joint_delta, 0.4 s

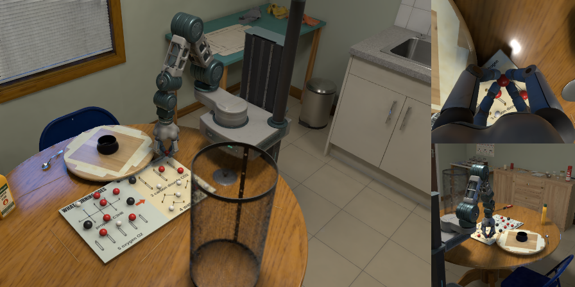R joints 96 -102 23 136 0 20 -83, 311 -137 67, 0 0 -100, 3 100 0, 21, tips 0 -20 156, 19 0 157, 0 21 157, -21 0 157. Torso joints 596. Base. Camera 1195 874 1135, -61 -51 -60, -67 74 5

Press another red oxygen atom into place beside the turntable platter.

R485493509488500503588485t500516491i471500482m500472483r529500483 B500500500
